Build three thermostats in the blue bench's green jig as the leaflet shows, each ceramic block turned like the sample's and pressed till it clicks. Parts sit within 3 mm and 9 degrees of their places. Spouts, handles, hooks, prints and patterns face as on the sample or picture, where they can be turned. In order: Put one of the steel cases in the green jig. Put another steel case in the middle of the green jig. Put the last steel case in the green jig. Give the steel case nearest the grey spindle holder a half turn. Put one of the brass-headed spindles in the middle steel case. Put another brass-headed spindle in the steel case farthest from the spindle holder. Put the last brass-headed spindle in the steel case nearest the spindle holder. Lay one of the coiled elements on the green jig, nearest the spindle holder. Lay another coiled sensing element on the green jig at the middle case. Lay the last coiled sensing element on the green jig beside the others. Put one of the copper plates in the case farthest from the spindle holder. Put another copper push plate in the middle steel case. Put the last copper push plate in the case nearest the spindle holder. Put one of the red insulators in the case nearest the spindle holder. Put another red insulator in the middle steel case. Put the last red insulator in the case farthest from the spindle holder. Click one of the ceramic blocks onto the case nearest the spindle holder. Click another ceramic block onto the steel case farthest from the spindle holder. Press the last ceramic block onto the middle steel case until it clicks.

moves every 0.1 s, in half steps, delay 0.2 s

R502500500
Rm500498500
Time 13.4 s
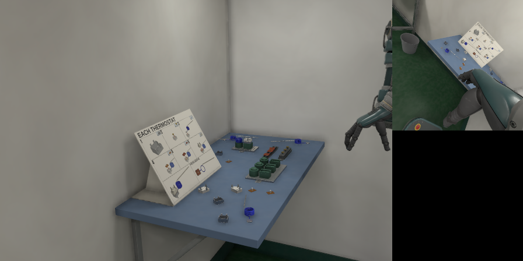C515 R639600558501600501402500521096t515488623i521606624m504606625r487607622l472604602e684591624

Ri498500500m500481499r500489501l500498501
Ri496500500m500456485r500458494l502476507
Ri495500500m502446462r502437467l506446496
Rm502461457r503452448l507440467
Ri498500500m502484471l505464455
Rl501491467
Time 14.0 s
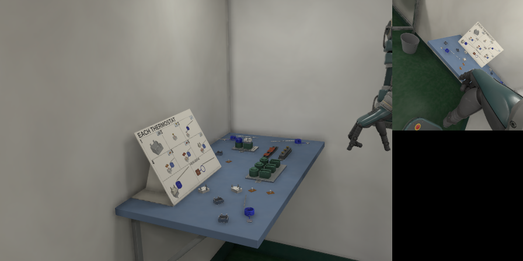C515 R640600558501600501402501521079t515488623i517606624m504559607r488560612l475574609e684591624

Rm500499494l500501485
Rm500500495r500500498l500501496
Rr500500496l500501497 B503502500
Rr500501497 B511507501
Rr500500498 B523515502
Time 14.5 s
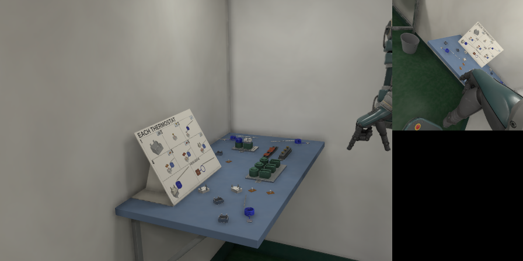C515 R640600558501600501402501521071t515488623i515606624m506543575r490540569l479539561e684591624

Rr500500499 B534523503
B544529504
B551534505
B556536505
B557538505
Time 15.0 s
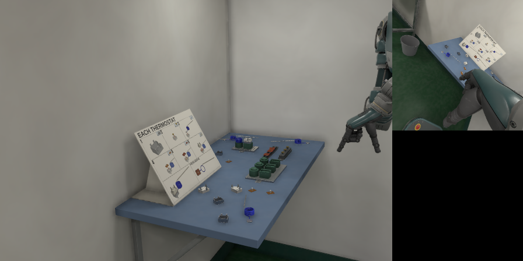C515 R627600553500600501402500521071t515488623i515606624m506543574r490540566l478539559e670591619

B556537504
B553535504
B547530504
B539525504
B529519503
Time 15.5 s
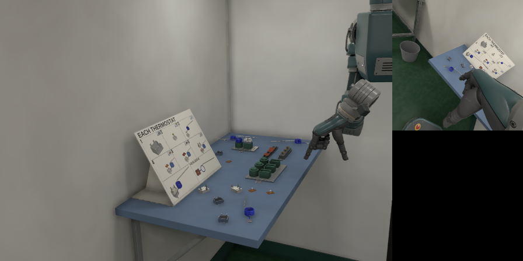C515 R596600539501600501402501519071t515488623i515606624m506543574r490540566l478539559e639591606

R506498502 B518512501
hold
hold
hold
hold
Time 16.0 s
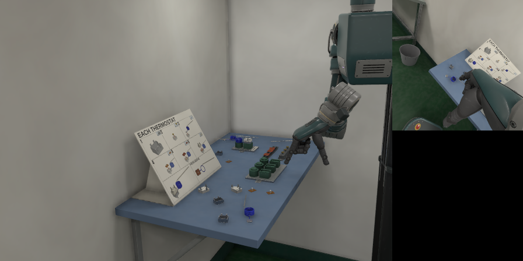C515 R581600532501600501402501518071t515488623i515606624m506543574r490540566l478539559e624591600

hold
hold
hold
hold
hold
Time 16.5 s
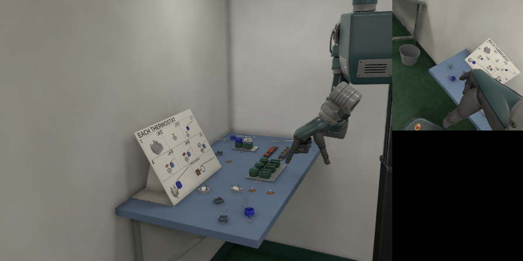C515 R582600533501600501402501518071t515488623i515606624m506543574r490540566l478539559e624591600

R502502500
R502510500e500510500
R502526500e500526500
R502542500e500540500
R500554500e502546504
